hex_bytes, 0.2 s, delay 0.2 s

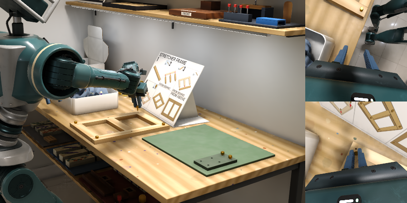R -66 586 1975, 14 91 39, 94 1 -34, 12. L -447 556 1936, 29 91 -30, -73 0 -69, 50. Base. Camera 1445, 0 28 96, 100 -1 0

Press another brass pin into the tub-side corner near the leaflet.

8207F4810800800800FF48008008008008008008C0800800800
